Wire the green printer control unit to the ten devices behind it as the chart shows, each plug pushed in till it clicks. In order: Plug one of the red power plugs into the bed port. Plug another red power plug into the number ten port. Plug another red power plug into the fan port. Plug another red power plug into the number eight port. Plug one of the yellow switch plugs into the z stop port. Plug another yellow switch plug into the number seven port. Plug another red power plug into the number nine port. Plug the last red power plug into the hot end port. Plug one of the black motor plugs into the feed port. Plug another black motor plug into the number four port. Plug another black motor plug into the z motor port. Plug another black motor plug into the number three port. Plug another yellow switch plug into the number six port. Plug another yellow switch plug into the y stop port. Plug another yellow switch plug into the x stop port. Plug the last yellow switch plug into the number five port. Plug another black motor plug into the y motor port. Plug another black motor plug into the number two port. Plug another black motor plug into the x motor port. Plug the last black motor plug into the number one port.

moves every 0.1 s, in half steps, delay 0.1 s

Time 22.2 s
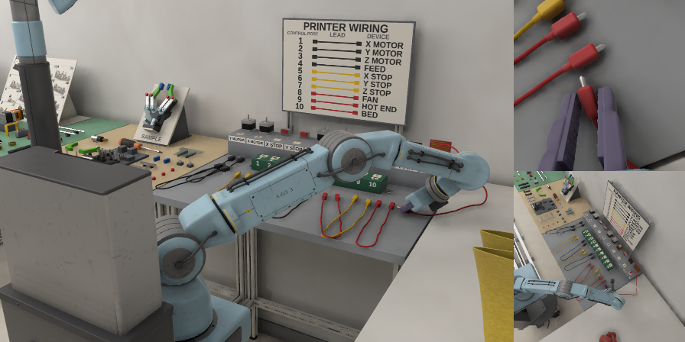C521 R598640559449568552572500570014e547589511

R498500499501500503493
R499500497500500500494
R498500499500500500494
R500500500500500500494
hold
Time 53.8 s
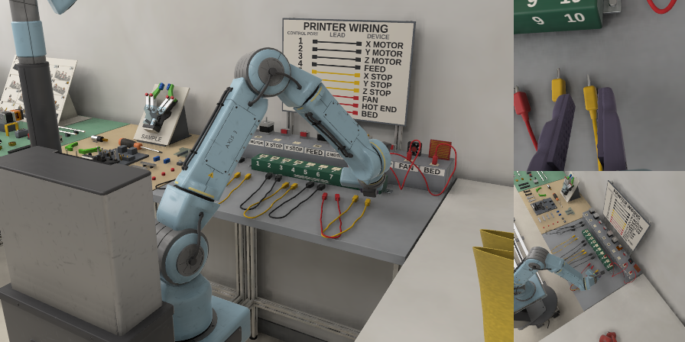C521 R577634569526567569593501464022e505547522

R499528504
R499518502498500499493
R497508501
R496504501
hold
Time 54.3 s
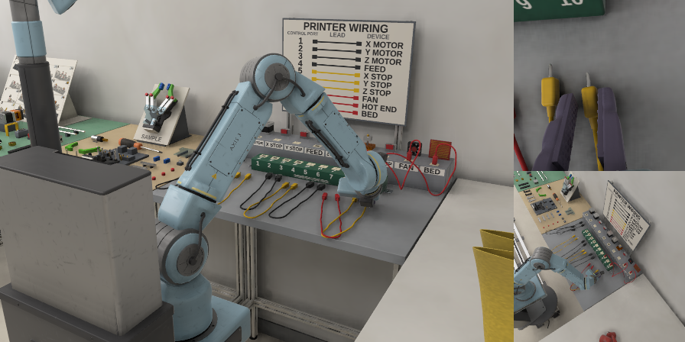C521 R577640570526567569593500464015e506549524

hold
R500498500500500500484
hold
hold
hold
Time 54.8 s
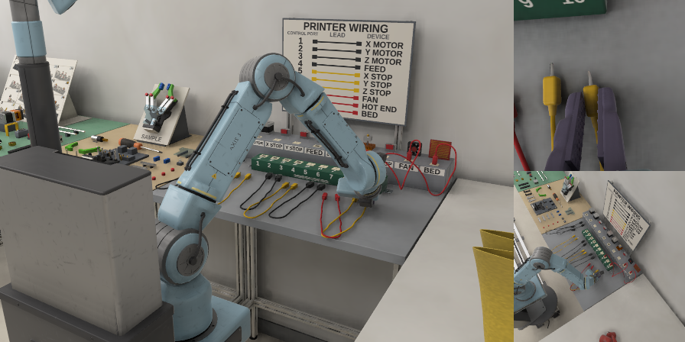C521 R577640570526567569593500464012e506549524

hold
hold
R496496494
R490488486
R487478477501498498500
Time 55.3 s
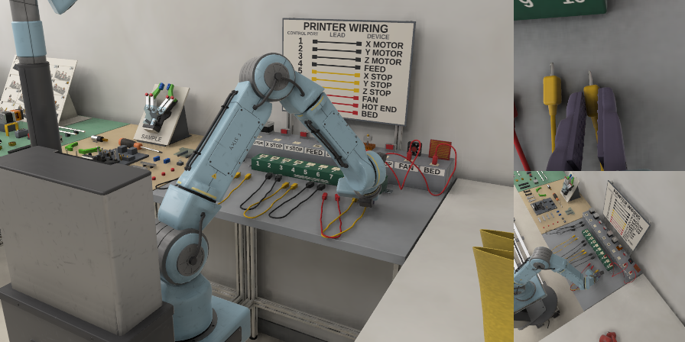C521 R576639569526567569593500464011e505548523

R485472474497494495500
R489462482493484483500
R494454492487472470500
R496450499480456453500
R497448503471442440500
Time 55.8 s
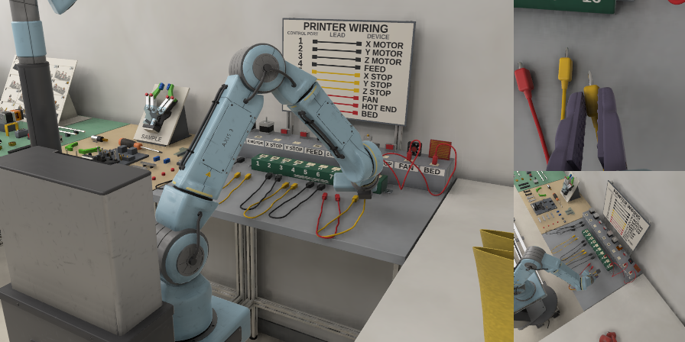C521 R573629564527568568596481481011e499541516

R494448504468434432500
R494446506466430430500
R492446506466430432500
R489446507466430432500
R487448508466430432500
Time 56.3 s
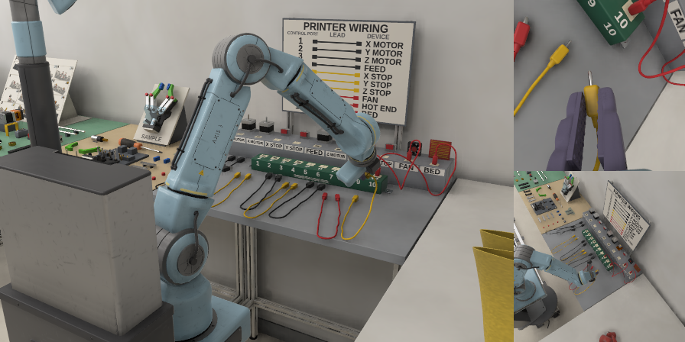C521 R571615565529571564557433548011e490536510

R489454507465430434500
R489466509464430436500
R489476509464428436500
R493488515464428436500
R499496523462430437500
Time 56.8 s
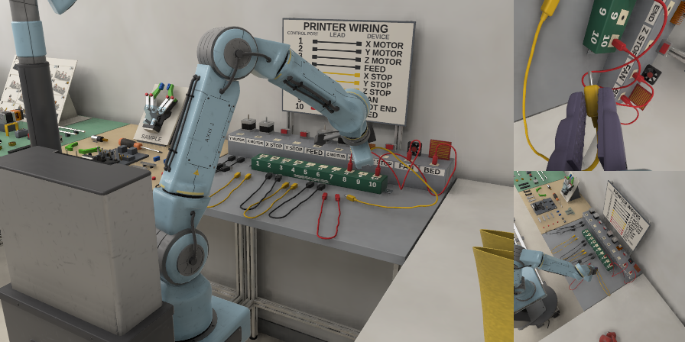C521 R568605568532572561470447579011e486533505

R506500538463432439500
R517502552467438447500
R531504567475454462500
R541502581483468473500e535534560
R549502588492486487500e538542571
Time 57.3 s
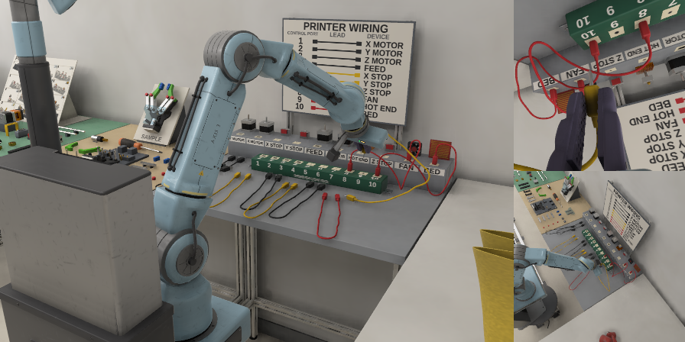C521 R573605581534575557417496556011e493538515

R552500593499496496500e543550575
R555502594
R555502590
R548502579
R541502568
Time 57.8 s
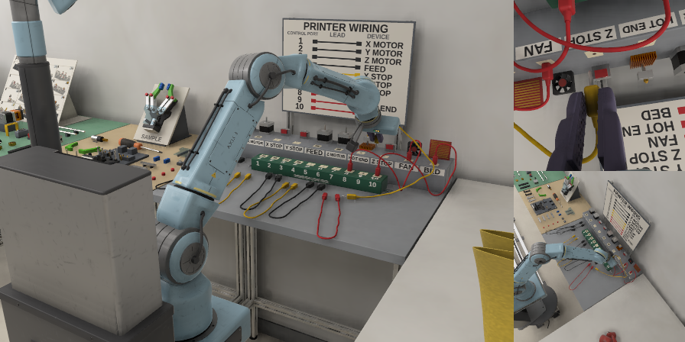C521 R587605605535574557415500552011e504554534

R532512551
R522522535
R513534519
R506540508
R501534503
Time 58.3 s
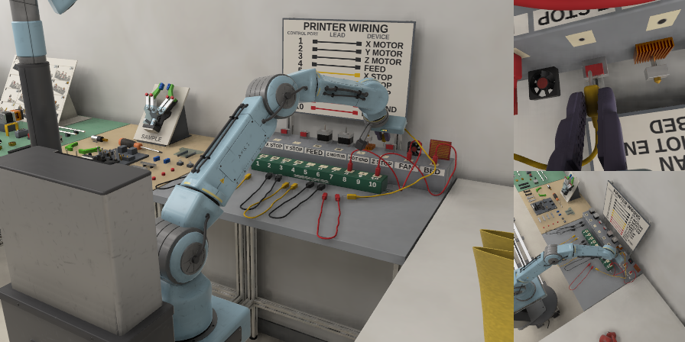C521 R593611616535574557415500552011e510564540

R500522500
R498510499
R500504500
hold
hold
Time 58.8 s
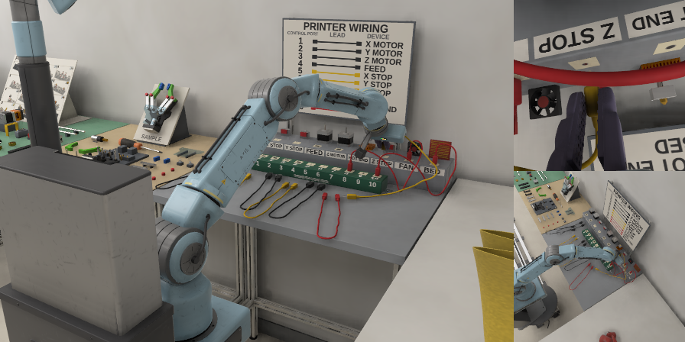C521 R594615616535574557415500552011e511564541

R503502497
R506506496501500498500
R503508497
R500506500
R500508500
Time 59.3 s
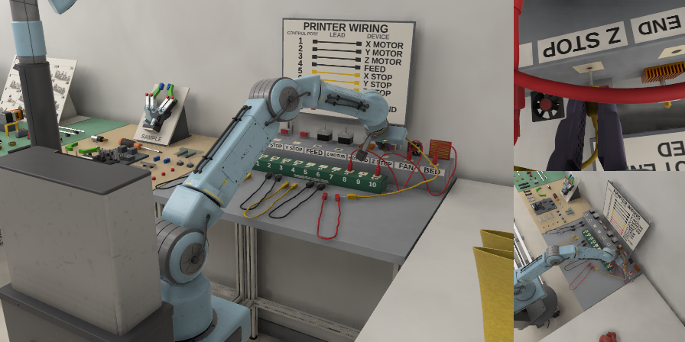C521 R594616616536573558415500552011e511564540

R500512500
R500516500
R500520500
R500524500
R502522501
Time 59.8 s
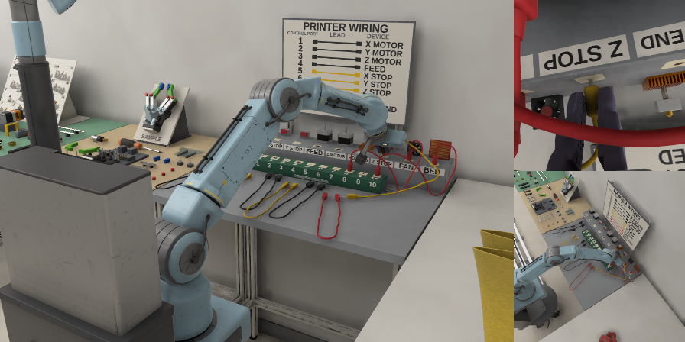C521 R594619616536573558415501552011e512564540

R502524501
R502526501
R502524501
hold
R502512501
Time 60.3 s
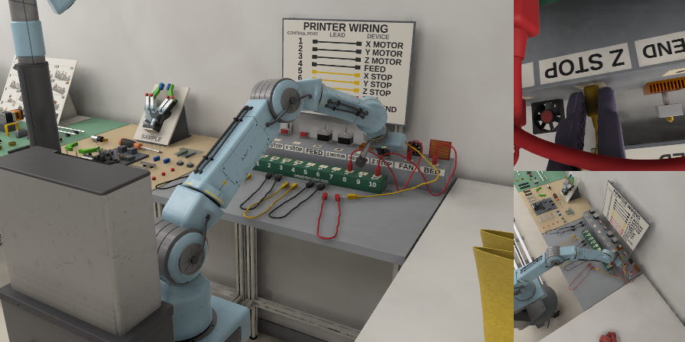C521 R594620616536573558415501552011e512565540

R502506501
R502502501
R502498501
hold
hold
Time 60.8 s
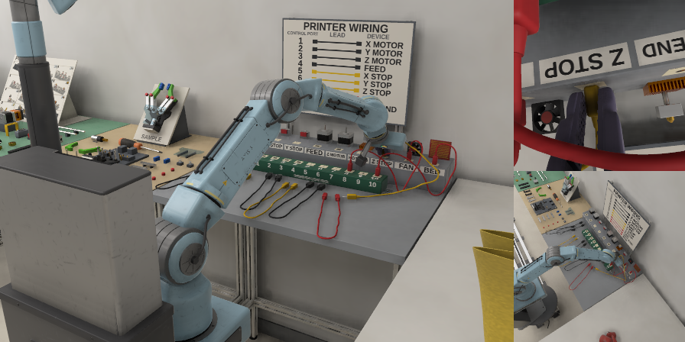C521 R594620616536574558415500552011e512565540

R500506500
R500510500500500500511
R502506501
R502500501
R500492500
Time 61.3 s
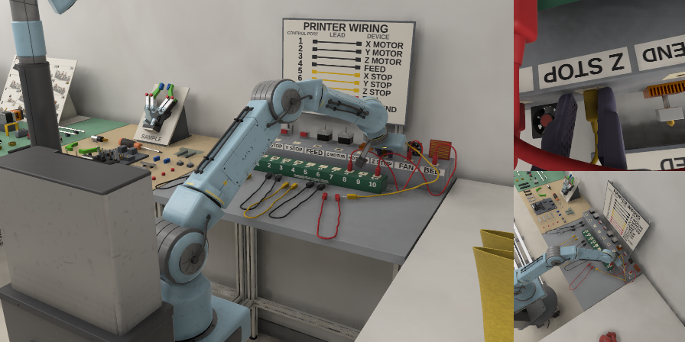C521 R594621616535574558415500552022e512565540

R496492499
R492486493
R490476486
R487458481
R487446481
